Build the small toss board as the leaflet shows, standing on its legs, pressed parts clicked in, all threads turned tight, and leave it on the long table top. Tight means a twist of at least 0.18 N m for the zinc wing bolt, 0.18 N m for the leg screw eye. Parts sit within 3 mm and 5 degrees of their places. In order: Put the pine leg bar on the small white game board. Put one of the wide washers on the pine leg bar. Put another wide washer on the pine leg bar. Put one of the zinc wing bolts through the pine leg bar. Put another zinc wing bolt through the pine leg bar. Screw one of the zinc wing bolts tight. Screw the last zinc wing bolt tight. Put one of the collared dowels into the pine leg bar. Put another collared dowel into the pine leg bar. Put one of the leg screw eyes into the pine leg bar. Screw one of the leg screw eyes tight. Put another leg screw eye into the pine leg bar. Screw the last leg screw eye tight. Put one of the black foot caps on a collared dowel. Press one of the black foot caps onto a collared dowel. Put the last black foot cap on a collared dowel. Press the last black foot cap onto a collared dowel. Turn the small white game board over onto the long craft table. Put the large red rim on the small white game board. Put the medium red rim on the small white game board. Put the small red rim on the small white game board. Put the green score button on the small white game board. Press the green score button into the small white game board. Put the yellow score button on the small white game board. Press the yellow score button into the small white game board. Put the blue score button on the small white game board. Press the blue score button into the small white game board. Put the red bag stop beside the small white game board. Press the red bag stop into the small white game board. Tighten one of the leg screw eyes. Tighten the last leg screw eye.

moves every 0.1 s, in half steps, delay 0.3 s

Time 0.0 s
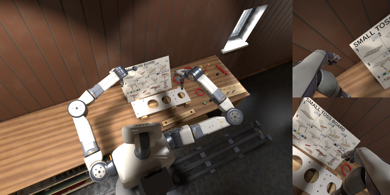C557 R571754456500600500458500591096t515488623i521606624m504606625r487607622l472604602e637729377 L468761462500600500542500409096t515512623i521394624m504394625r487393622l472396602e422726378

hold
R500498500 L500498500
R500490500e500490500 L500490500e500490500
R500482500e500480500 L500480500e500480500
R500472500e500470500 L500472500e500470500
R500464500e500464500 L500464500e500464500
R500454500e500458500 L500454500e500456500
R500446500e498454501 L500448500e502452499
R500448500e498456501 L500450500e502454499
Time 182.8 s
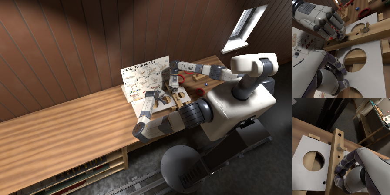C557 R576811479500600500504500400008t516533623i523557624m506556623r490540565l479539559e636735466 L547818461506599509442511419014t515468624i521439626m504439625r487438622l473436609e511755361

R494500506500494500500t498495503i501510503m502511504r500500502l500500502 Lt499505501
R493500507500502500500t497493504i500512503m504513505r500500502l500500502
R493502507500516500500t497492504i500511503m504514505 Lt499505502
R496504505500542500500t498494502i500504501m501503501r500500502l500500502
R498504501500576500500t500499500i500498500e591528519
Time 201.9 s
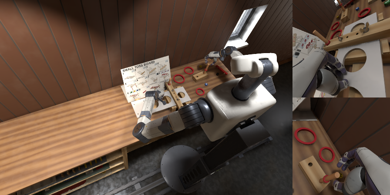C557 R656793542500600500419500558032t515523624i524571625m506571625r490540566l479539560e710735458 L547818461506599509442511419013t515468624i521439626m504439625r487438622l473436609e511755361

R499558503
R498550501
R498534501 Lt499506502
R497520502
R499508503
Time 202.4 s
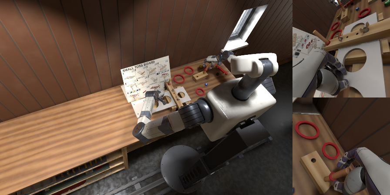C557 R656806543500600499419501558032t515523624i524571625m506571625r490540566l479539560e705739457 L547818461506599509442511419014t515468624i521439626m504439625r487438622l473436609e511755361

hold
hold
Rt500505500i500495500m500496500
hold
Rt500505500i500495500m500496500
Rt500504500i500495500m500495500
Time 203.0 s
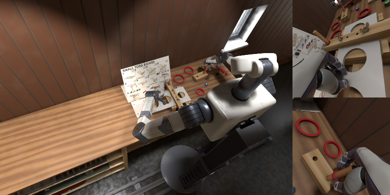C557 R656809543500600500419500558032t515523624i524571625m506571625r490540566l479539560e703741457 L547818461506599509442511419013t515467625i521439626m504439625r487438622l473436609e511755361

Rt500504500i500495500
Rt500504500i500495500m500495500
Rt500504500i500495500m500495500 Lt499507501
Rt500504500i500495500m500495500
Rt500504500i500495500m500495500
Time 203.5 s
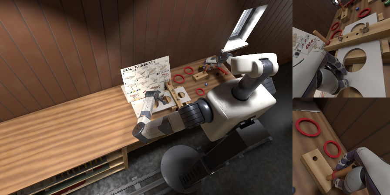C557 R656809543500600500419500558018t515530624i524563625m506564625r490540566l479539560e703741457 L547818461506599509442511419013t515467625i521439626m504439625r487438622l473436609e511755361

Rt500499500i500499500m500498500
Rt501506498i499497499m500498499
Rt501512496i499495498m500497498r500500497l500500498
Rt502516495i499493497m500495497l501500497
Rm500494497r500500497
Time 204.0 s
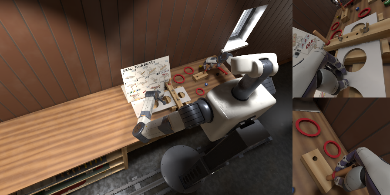C557 R656809543500600500419500558010t515533625i524558626m506558626r490540566l479539560e703741457 L547818461506599509442511419013t515467624i521439626m504439625r487438622l473436609e511755361

Rm500493497r500500497l501501497
Rr500500497
Rr500500497l500500498
Rr500500497l500500498
R498496504
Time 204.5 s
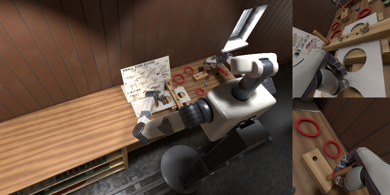C557 R656809543500600500419500558007t515535624i524557625m506558625r490540562l479539556e703741457 L547818461506599509442511419013t515468624i521439626m504439625r487438622l473436609e511755361

R498488504r500501497l500501498
R499472503
R498458501 Lt498507501
R493452493500496500500r499501499l500501499
R483456478500492500500
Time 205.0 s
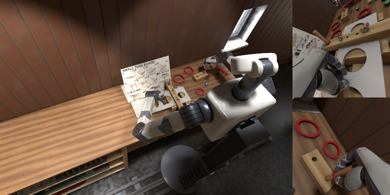C557 R656807543500600500419500558007t515535624i524557625m506558625r491541557l479540553e703741457 L547818461506599509442511419013t515468624i521439626m504439625r487438622l473436609e511755361

R466464453500486500500
R449474426500480500500r500502499l500501499
R437482408498476501500
R433486403497474499500
R433488403497472499500
